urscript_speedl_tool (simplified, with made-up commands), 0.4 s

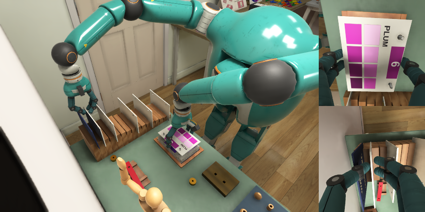R -289 520 541, 1 100 0, 79 -1 61, 6, tips 0 -12 145, 12 12 146, -12 11 146. L 77 652 509, 0 100 -2, -78 -1 -62, 101, tips 0 61 145, 12 -57 146, -12 -57 146. Base. Camera 1472, -1 68 73, 100 1 0

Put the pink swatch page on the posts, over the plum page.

right: speedl(in_tool([0.000, 0.000, 0.000, 0.00, 0.00, 0.00]), a=5)
right: rq_move(255)
right: set_thumb([0.000, 0.012, -0.005])
right: set_index([0.000, -0.008, -0.004])
right: set_middle([0.000, -0.009, -0.005])
left: speedl(in_tool([-0.001, -0.001, 0.055, 0.00, 0.00, 0.00]), a=5)
left: rq_move(81)
left: set_thumb([0.000, 0.000, 0.000])
left: set_index([0.000, 0.000, 0.000])
left: set_middle([0.000, 0.000, 0.000])
set_base([0.000, 0.000, 0.000])
